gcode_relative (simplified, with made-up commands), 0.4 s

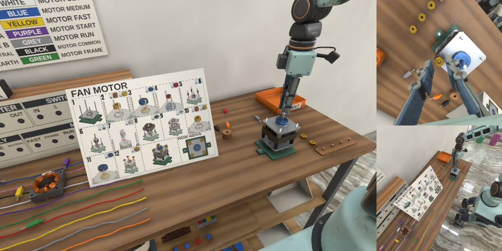R 440 -224 146, 0 0 -100, -85 52 0, 26. Base. Camera 16 244 489, 77 -24 -59, -33 -94 -6

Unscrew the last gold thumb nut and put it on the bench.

G91 G1 X0.2 Y-0.2 Z0.5 A-0.2 B0.0 C-51.7 S25.7
